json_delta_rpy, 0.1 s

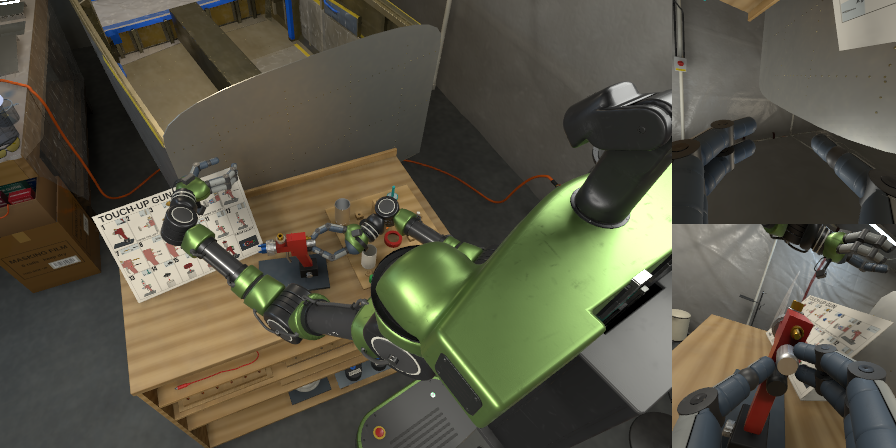R 561 137 1048, 41 91 1, 80 -37 47, 17, tips 0 -17 145, 12 17 146, -12 17 147. L 792 285 1248, 42 -90 -11, 91 42 -4, 51, tips 0 34 145, 12 -33 146, -12 -34 146. Base. Camera -84 457 2066, 52 -32 -79, -53 -85 -1

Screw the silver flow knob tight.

{}
